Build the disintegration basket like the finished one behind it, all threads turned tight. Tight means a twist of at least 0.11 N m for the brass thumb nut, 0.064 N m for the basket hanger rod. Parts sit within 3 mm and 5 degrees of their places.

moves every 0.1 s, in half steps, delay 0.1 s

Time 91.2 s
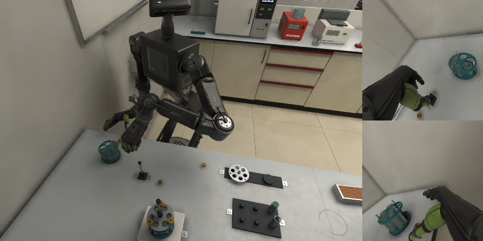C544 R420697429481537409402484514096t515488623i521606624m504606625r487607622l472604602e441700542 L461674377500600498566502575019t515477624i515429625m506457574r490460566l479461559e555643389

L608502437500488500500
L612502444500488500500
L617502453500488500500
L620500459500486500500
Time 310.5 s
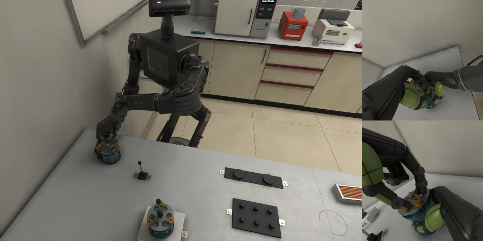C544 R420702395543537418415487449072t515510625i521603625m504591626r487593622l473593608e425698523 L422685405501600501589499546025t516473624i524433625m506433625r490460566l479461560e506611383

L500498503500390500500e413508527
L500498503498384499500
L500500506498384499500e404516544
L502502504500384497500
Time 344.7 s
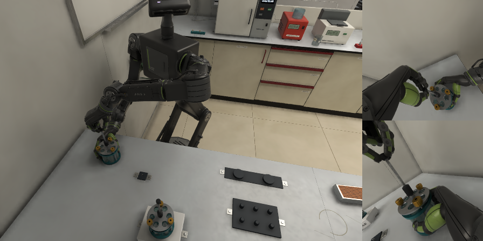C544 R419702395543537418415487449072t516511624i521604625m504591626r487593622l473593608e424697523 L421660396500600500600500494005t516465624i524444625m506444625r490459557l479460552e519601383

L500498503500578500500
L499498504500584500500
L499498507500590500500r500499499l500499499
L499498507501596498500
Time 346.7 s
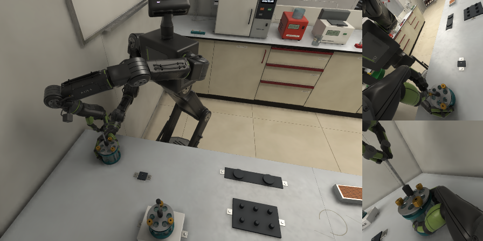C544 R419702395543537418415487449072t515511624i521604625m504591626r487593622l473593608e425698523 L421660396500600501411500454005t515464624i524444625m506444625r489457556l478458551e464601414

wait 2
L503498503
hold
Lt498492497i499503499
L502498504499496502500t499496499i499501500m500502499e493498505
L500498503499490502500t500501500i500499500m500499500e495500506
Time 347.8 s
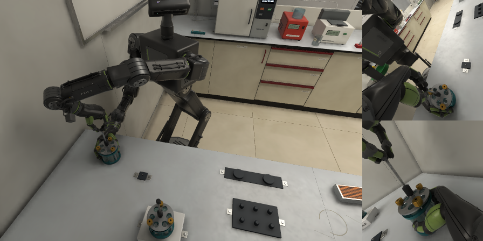C544 R419702395543537418415487449072t515510624i521604625m504591626r487593622l473593608e425698523 L420661396500600500426500433013t514468624i524440625m506440626r489457556l478458551e467602410

L503498500502396501500i500495500r500501504l500501504e581506419
L504496498500392500500i500499500r500502506l500500505e600506415
L504496501500392500500l501501504e612512420
L503496503502392501500r500500503l501501504e617522429
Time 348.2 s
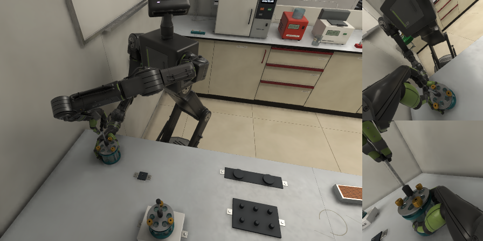C544 R419702395543537418415487449072t515510624i521604625m504590626r487593622l473593608e424697523 L420661396501600500493500400022t515471624i524434625m506434626r490459562l478460556e487603393

L502496501502390501500r500500502e615524444
L500496500500392503500r500500502
L499494502500396503500
L500496503499400502500
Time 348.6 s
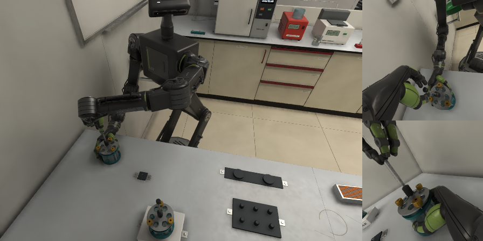C544 R419702395543537418415487449072t515510624i521604625m504590626r487593622l473593608e424697523 L420661396501600500568500427022t515471624i524435625m506434626r490459565l478461559e510603384

L500498503499406502500e544428514
Rt500525497 L500496503502418501500
L499496504502426501500e488400548
L499498504500434500500
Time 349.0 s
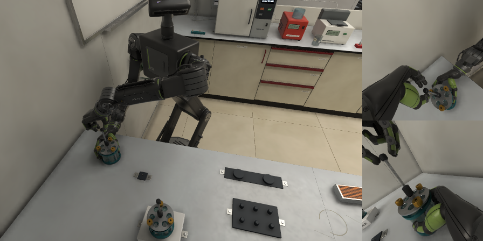C544 R419702395543537418415487449072t515510624i521604625m504590626r487593622l473593608e424697523 L420661396500600501599500485022t515471624i524435625m506434626r490459565l478461559e514585390

L500496503500444500500
L500496503500450500500e460434561
L502498501500450500500e469462542
L503500503502448501500e474478530
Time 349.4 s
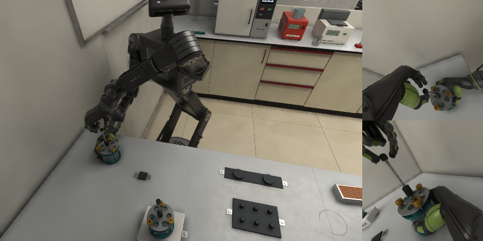C544 R419702395544537418415487449072t515510624i521604625m504590626r487593622l473593608e424698523 L420660396500600500597500526022t515471624i524435625m506434626r490459565l478461559e507569403

L502498501502440501500e474488520
Rm499492498 L499498502500430500500e473506503
Ri502488503 L497498503500422500500e469522489
L500498503502410501500e459538483
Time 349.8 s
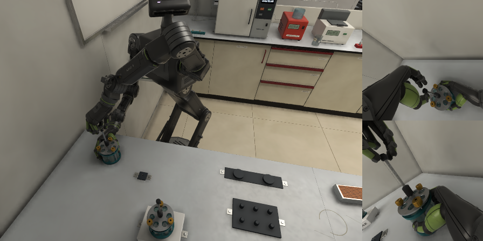C544 R419702395543537418415487449072t515510624i521604625m504590626r487593622l473593608e424697523 L420661396500600500574500568022t515471624i524435625m506434626r490459565l478461559e501570405

L502498501502400501500e446552483
L503500503500394500500e434562488
L503500503501396498500e431572488
L503500503501412498500e443568490
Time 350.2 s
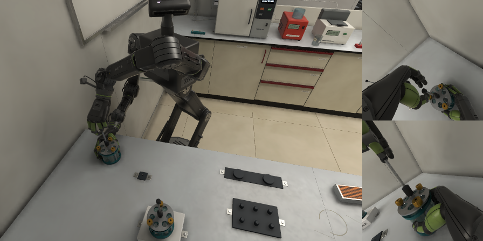C544 R419702395543537418415487449072t515510624i521604625m504590626r488593622l473593608e424698523 L420660396499600500508500600022t515471624i524435625m506434626r490459565l478461559e489582401

L504500501501432498500
L503500503501454498500
Ri501489503 L503498503500472500500
L503498503500486500500
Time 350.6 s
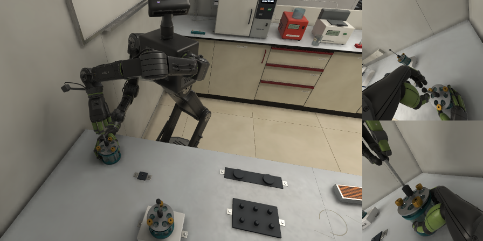C544 R419702395543537418415487449072t515510624i521604625m504590626r488593622l473593608e425697523 L420661396500600501462499593022t515471624i524435625m506434626r490459565l478461559e481588402

Rm500492499
hold
hold
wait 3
L503496503498500499500t500496500i500504500m501506499
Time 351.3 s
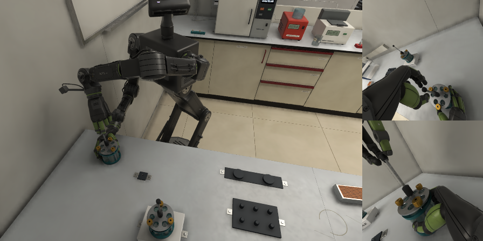C544 R419702395543537418415487449072t515510624i521603625m504590626r488593622l473593608e425697523 L421661396500600501459499591022t515471624i524435625m506434626r490459565l478461559e481589403

hold
Li500505500
L502498501500502500500t500497500i500505500m500505500
L502498501500504500500t500497500i500505500
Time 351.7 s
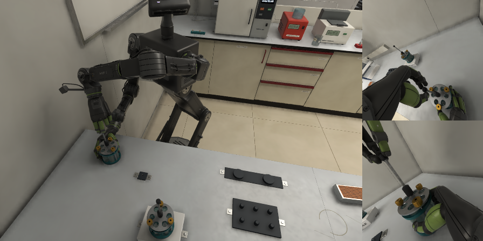C544 R419702395543537418415487449072t515510624i521603625m504590626r488593622l473593608e425697523 L421660396500600500460500591012t515467624i524440625m507440625r490459565l478461559e481589403

L502498501500508500500m500504500
L503498503500520500500t500497500m500499500
L503498503500534500500t500498499i499501499m500502499
L502498501499552502500t500494498i499503499m499504498r500500498l501500498
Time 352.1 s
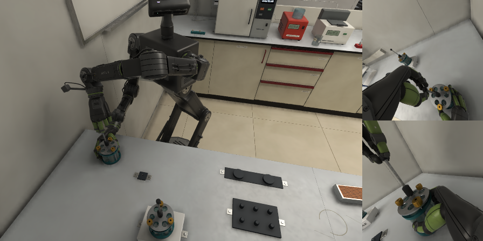C544 R419702395543537418415487449072t515510624i521603625m504590626r488593622l473593608e425697523 L421660396501600500474500597008t516466624i524443625m507442625r490459565l478461559e484588401

L500498500499568502500t500494498r500500497
L502496501500584500500i499504499l501500497e564494469
L502496501500594500500t499494498r500500497
L502496501500598500500r500500497l501500498e582510460
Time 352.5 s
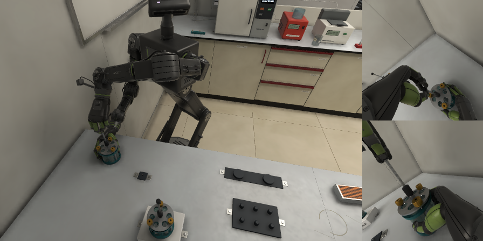C544 R419702395543537418415487449072t515510624i521603625m504590626r488593622l473593608e424698523 L421661396500600500534500594006t516465624i523444625m506444625r490460562l479461556e498587394

L500496500500600500500t499492498l501499498
L500498500500598500500t499491498i499504499m500504499r500499497l500499498e574524469
L500498503500592500500t499490497i499505498l500500498
L500496503499582502500r500499497l500500498
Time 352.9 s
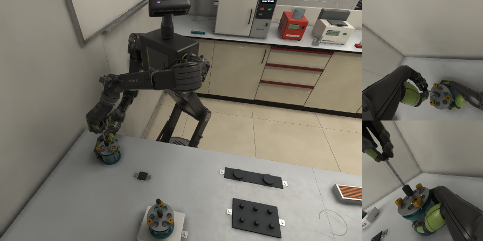C544 R419702395543537418415487449072t515510624i521604625m504590626r487593622l473593608e424697523 L421661396501600500588499547006t516465624i523444625m506444625r490459559l479460554e513591387

L499496502500576503500m500504498l500499498
L499496502500572500500t499492497i500503499m500503498r500499498
L499498502500572500500t499491497i500504499l500499499e509562481
L497498503500572500500t499490497r500499499l500499499
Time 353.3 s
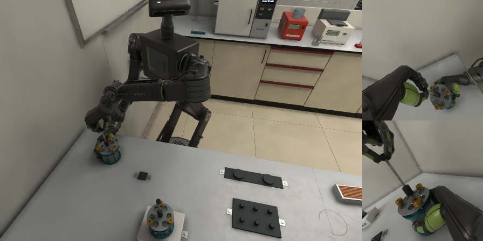C544 R419702395543537418415487449072t515510624i521604625m504591626r487593622l473593608e424697523 L421661396500600500600500493006t516465624i524444625m506444625r490458557l478459552e519601383

L500498503500576500500r500499499
L499498504500584500500t498490497
L499498504500592500500
L500498506498596499500
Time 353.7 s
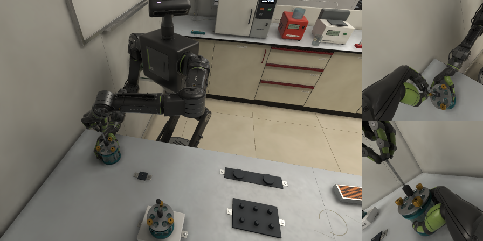C544 R419702395543537418415487449072t515510624i521604625m504591626r487593622l473593608e424697523 L421661395500600500577500437006t516465624i524444625m506444625r490457556l478458551e512613382

L499498507500600497500
L499500507500602497500e397512533
L499500507500604497500
L502498507500604497500
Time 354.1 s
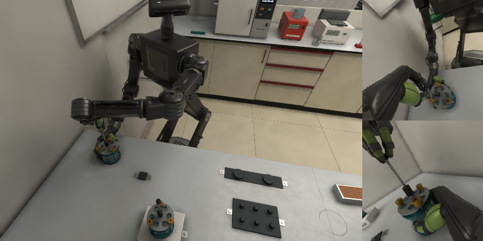C544 R419702395543537418415487449072t515510624i521604625m504591626r487593622l473593608e424698523 L421661395499600500514500401005t516464624i524444625m506444625r490457556l478458551e492617388

L502500507500600497500e398492562
L502500507498580499500
L501498508498560499500e441472547
Ri502489503 L502498507498552496500e447456552
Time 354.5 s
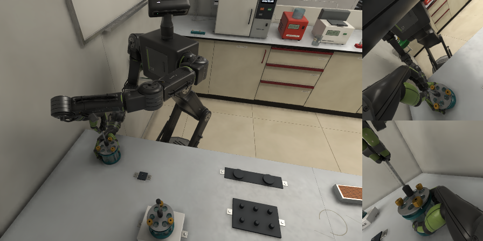C544 R419702395543537418415487449072t515510624i521604625m504591626r487593622l473593608e424698523 L421661396499600501455500411005t516464624i524444625m506444624r490457556l478458551e476613398

L502498507497550497500e451452553
L502498507498550499500e453456557
L502498504498550499500e456464560
L502498504498548499500e463476552
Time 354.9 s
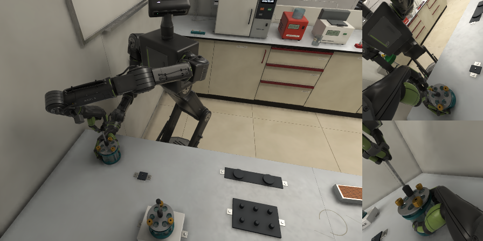C544 R419702395543537418415487449072t515510624i521604625m504591626r488593622l473593608e424698523 L421661396499600500426500433005t515464624i524444625m506444624r490457556l478458551e467603409

L502496504498542499500
L503496505498536499500
L503498505498522499500
hold
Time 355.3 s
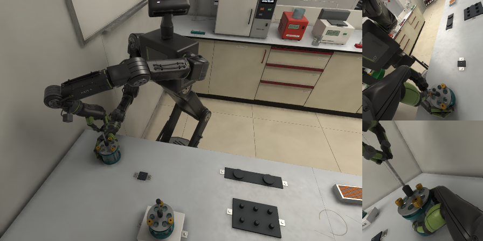C544 R419702395543537418415487449072t515510624i521604625m504591626r488593622l473593608e425698523 L421661396499600500412499453005t515464624i524444625m506443625r490457556l478458551e464601414

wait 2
L503498503
hold
Lt497492497m500503499
L503498503500498500500t498496499i499503499m500502500
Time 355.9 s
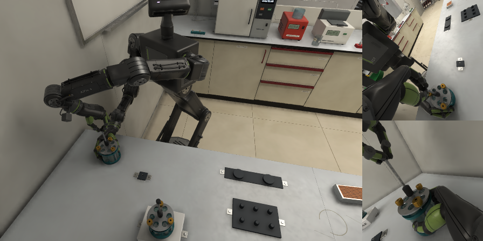C544 R419702395543537418415487449072t515510624i521604625m504590626r488593622l473593608e425698523 L421661396500600500411500454005t515464624i524444625m506443625r490457556l478458551e464601414

L502498504500492500500t500499500i500501500m500501500e496504505
L502498504500482500500t501502500i500498500m500498500e494508500
L500498503500466500500t501503500i500496500m500496500
L503500503500444500500t500506500i500491500m500493500r500501501l500501501
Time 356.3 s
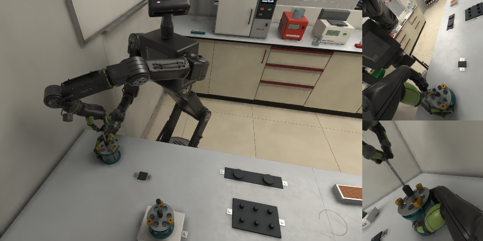C544 R419702395543536418415487449072t515510624i521604625m504591626r488593622l473593608e425698523 L420661396500600500417500445009t515466624i525442626m506442625r490457556l478458551e464602413

L504500501500418500500t500506500i500491499r500502504l500500503e544512443
L506498500500400500500t500504500i499494500r500501504l500501503e574510421
L504496498500392500500i499498500m500498500r500501507l501502506e598510415
L503496500502392501500i499501500e608512419
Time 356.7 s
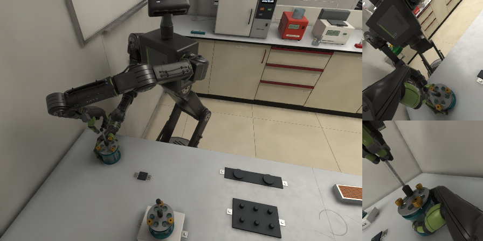C544 R419702395544537418415487449072t515510624i521603625m504590626r488593622l473593608e424698523 L420661396501600500466500406022t515471624i524433625m506435625r490459560l478459554e479603398

L502496501500392503500r500501505l500500503e618522425
Rt500525497 L502496501499394502500i500501500l500500502e615522441
L502494501499392502500
Ri501490503 L500496503500394503500e594466481
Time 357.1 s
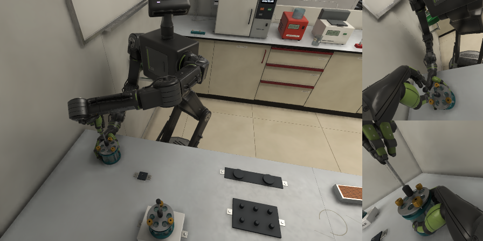C544 R419702395543537418415487449072t515510624i521604625m504591626r488593622l473593608e424697523 L421661396501600499545499411022t515472624i523435625m506435625r490460566l478460558e503605385

L500496503500398503500
L500496503500404503500e550430512
Rm499491499 L500498503499412502500
L499498504499420502500
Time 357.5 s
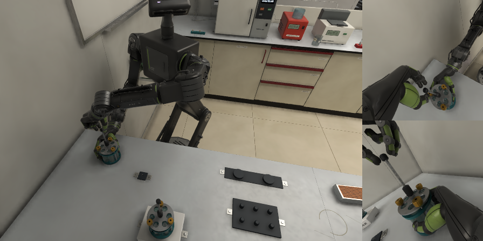C544 R419702395543537418415487449072t515511624i521603625m504591626r488593622l473593608e424697523 L421661396501600500594499466022t515472624i523435625m506435625r490460566l478461559e515590388

L499498504500430500500e467390569
L500496503502444501500e458404572
L502496501499452502500e467442553
L502498501500458500500e479472530
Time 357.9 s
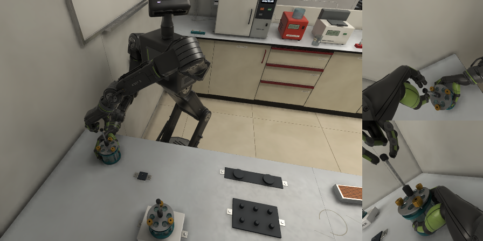C544 R419702395544537418415487449072t515511624i521603625m504591626r487593622l473593608e424697523 L421661396500600500599500514022t515472624i523435625m506435625r490460566l478461559e508571401

Rm500491499 L502498501502458501500e482484521
L502498501500454500500e479484521
L500498503500442500500e474494517
L499496504500430500500e475510502
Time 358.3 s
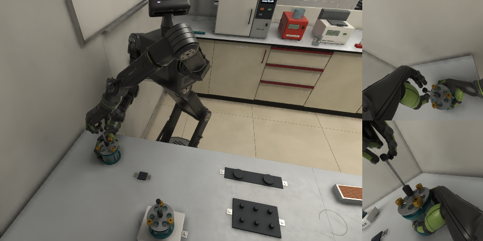C544 R419702395543537418415487449072t515511624i521603625m504591626r487593622l473593608e424697523 L421661396501600500589499546022t515472624i523435625m506435625r490460566l478461559e504568406

L500498503502418501500e468526488
Rt500525497 L500498500502406501500e456542480
L502500501500396500500e441556483
L502500504500392500500e431564488
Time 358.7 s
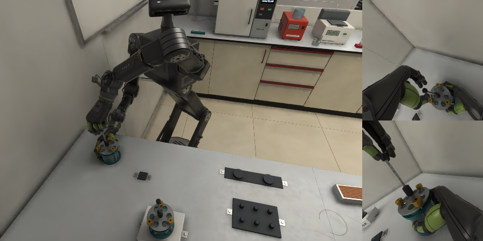C544 R419702395543537418415487449072t515511624i521603625m504591626r487593622l473593608e424698523 L421660396500600500542500591022t515472624i523435625m506435625r490460566l478461559e495576402

L502500504500400500500e434572488
L503500503501418498500e447564491
L506500502501436498500
L505498504500458500500
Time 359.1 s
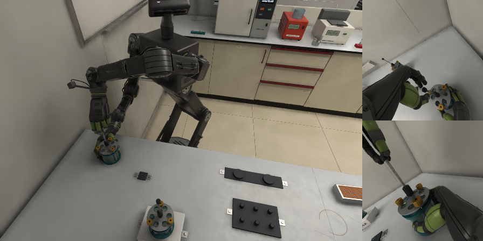C544 R419702395543537418415487449072t515511624i521603625m504591626r487593622l473593608e425697523 L421661396500600500475500597022t515472624i523435625m506435625r490460566l478461559e483588401

L503498503500474500500
L502498501
hold
hold
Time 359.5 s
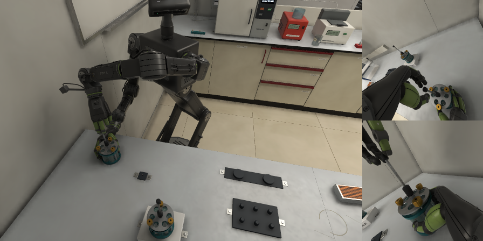C544 R419702395543537418415487449072t515511624i521603625m504591626r487593622l473593608e425697523 L421661396500600500460500592022t515472624i523435625m506435625r490460566l478461559e481589402

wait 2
Lt500499500i500502500m500502500
L502500501t500496500i500504500m500505500
Li500505500
Lt499496500i500505500m500505500
L502498501500504500500t499497500i500505500m500505500
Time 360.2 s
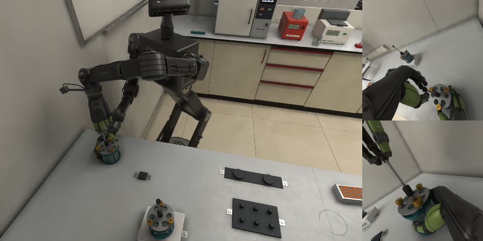C544 R419702395543537418415487449072t515511624i521603625m504591626r487593622l473593608e425697523 L421661396500600500460500592013t515468624i524440625m506440625r490460566l478461559e481589402

L502498501500508500500t500497500i500505500m500505500
L502496501500518500500t500497500i500505500m500505500
L500496503500534500500t500501500i500502500m500505500
L500498503500552500500t500496499i499502499m500502499
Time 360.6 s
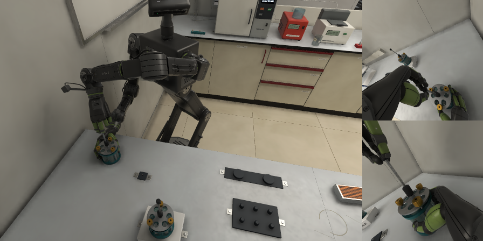C544 R419702395543537418415487449072t515511624i521603625m504591626r487593622l473593608e425697523 L421661396500600500474500597008t515467624i524443626m506444626r490460566l478461559e484588401

L502498501500566500500t501489497i499505498m500504497r500500498l501500498
L502498501499582502500t501485495i499507497m500505496r500500497e563492470
L499496502499594502500t501487496l501499497
L500496503500598500500t501487496i498508498m500506498r500500497
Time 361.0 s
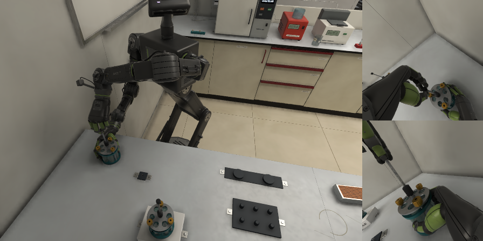C544 R419702395543537418415487449072t515511624i521604625m504591626r487594622l473593608e424698523 L421661396500600500533500594005t516464624i524444625m506445625r490460563l479460557e497587394

L499496502500600500500r500500497l500500498e582518463
L499496502500596500500r500500497l500500498
L500496503500590500500t501485495i498508497m500506497r500500497l500500498
L500498503499584502500r500500497l500499498e548528481
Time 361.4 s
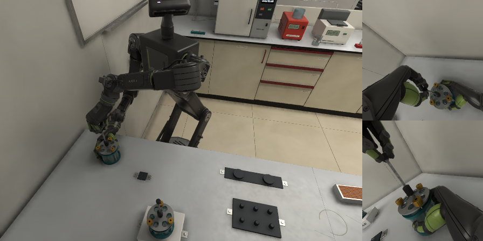C544 R419702395543537418415487449072t515511624i521604625m504591626r487594622l473593608e424697523 L421661396501600500587499549005t516465624i523444626m506446625r490460560l479460554e513592387

L500498503499576502500t501484494i498509496m500506496l500499498
L499496504500572500500t501482493m499507496r500499498l500499498
L497496503500572500500
L499496502500572500500t501481493i498510496l500499499
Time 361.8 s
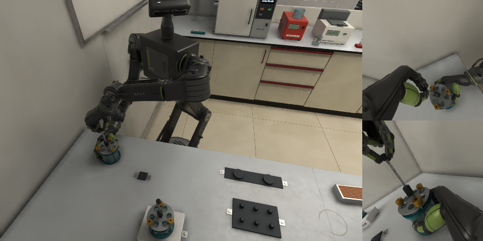C544 R419702395543537418415487449072t515511624i521604625m504591626r487594622l473593608e424698523 L421661396501600500600499495004t516465624i523444625m506446625r491459557l478459552e518600384

L500498503500574500500r499499499
L500498506499580502500
L500498506499586502500
L499498504498592499500t500481493r500498499
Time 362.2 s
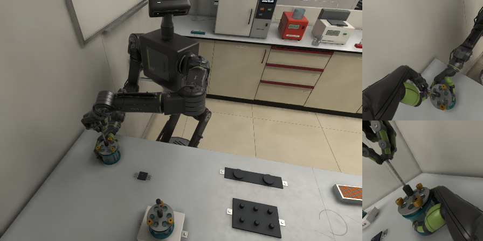C544 R419702395543537418415487449072t515511624i521604625m504591626r487594622l473593608e424698523 L421661396500600500580500440004t516464624i523444625m505446625r490459557l478458551e513612382

L500498506498598499500e413522517
L500498506498602499500
L500498506498602499500
L502498507500602497500
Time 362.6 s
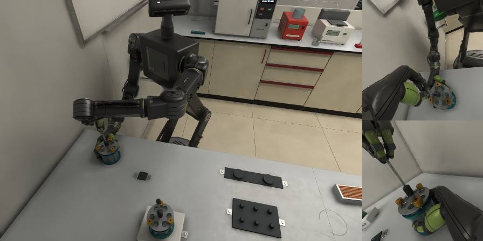C544 R419702395543537418415487449072t516511624i521604625m504591626r487594622l473593608e425698523 L420661395499600500518500402004t515464624i524444626m505446625r490457556l478458551e493616387

Rt499524497 L502500507497598497500e394492559
L502498507497582497500
L502498507497562497500e435488547
L503500505497552497500e446474543
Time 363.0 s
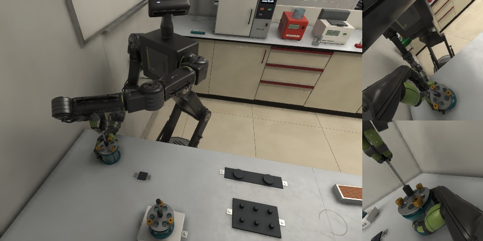C544 R419702395543537418415487449072t515511624i521604625m504591626r487594622l473593608e425698523 L420661396499600501460501409004t515464624i524444626m505446625r490457556l478458551e477614398

L505500504497550497500e452456549
L502498504497548497500e451456556
L502498504497548497500e457462558
L503498503497546500500e461468551
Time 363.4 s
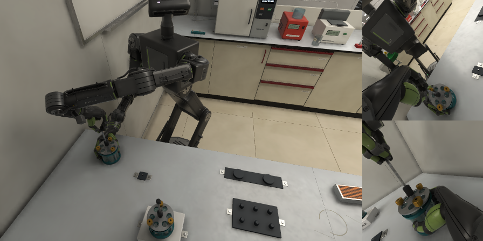C544 R419702395543537418415487449072t515511624i521604625m504591626r487594622l473593608e425697523 L420661396500600501430501429004t515464624i524444626m505446625r490457556l478458551e467605408

L503498500497546500500e469478545
L504498501497546497500
L503496503497532497500
Lt499482493
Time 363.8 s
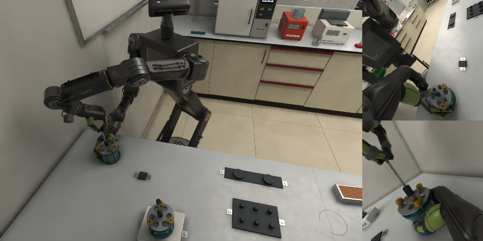C544 R419702395543537418415487449072t515511624i521604625m504591626r487594622l473593608e425697523 L420661396500600501412500453004t515464624i524444626m505446625r490457556l478458551e464601414

hold
hold
Lt500483494m500506497
L503498503500494500500t500492497i499505498m500503498
